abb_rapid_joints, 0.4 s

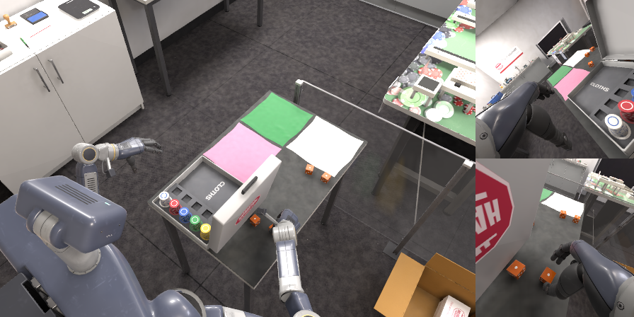R joints 45 71 -103 82 61 -36 52, 577 -125 58, -6 36 -93, 100 6 -4, 49, tips 15 15 124, 24 78 126, 6 78 125, -10 40 66, -22 39 60. L joints 77 20 -27 119 58 -94 -36, 407 360 202, 33 -9 -94, -91 24 -34, 96, tips 15 12 123, 21 -106 124, 4 -106 125, -13 -107 122, -28 -104 102. Torso joints 596. Base. Camera 37 -444 1284, 44 41 -80, 66 -75 -2
T_ROB_R: MoveAbsJ [45.0,71.2,-103.2,81.7,60.6,-36.1,52.2], vmax, fine, tool0;
T_ROB_R: g_MoveTo 48.6;
T_ROB_R: Set_thumb [15.4,14.6,124.5];
T_ROB_R: Set_index [23.7,78.2,125.6];
T_ROB_R: Set_middle [5.8,78.1,125.3];
T_ROB_R: Set_ring [-9.7,39.8,66.0];
T_ROB_R: Set_little [-21.6,38.8,59.6];
T_ROB_L: MoveAbsJ [76.5,19.8,-26.6,119.2,57.7,-94.4,-35.5], vmax, fine, tool0;
T_ROB_L: g_MoveTo 96.0;
T_ROB_L: Set_thumb [15.0,12.0,123.1];
T_ROB_L: Set_index [21.1,-105.7,124.2];
T_ROB_L: Set_middle [4.0,-106.2,125.3];
T_ROB_L: Set_ring [-12.5,-106.9,121.5];
T_ROB_L: Set_little [-28.2,-104.4,102.2];
Set_torso [595.9];
Set_base [0.0,0.0,0.0];

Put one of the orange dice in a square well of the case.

T_ROB_R: MoveAbsJ [44.9,68.8,-104.0,80.6,58.1,-34.8,52.7], vmax, fine, tool0;
T_ROB_R: g_MoveTo 42.5;
T_ROB_R: Set_thumb [15.4,16.9,124.4];
T_ROB_R: Set_index [23.7,76.9,125.6];
T_ROB_R: Set_middle [5.8,77.0,125.3];
T_ROB_R: Set_ring [-9.7,40.8,66.0];
T_ROB_R: Set_little [-21.3,38.9,59.0];
Set_base [0.1,-0.1,0.0];
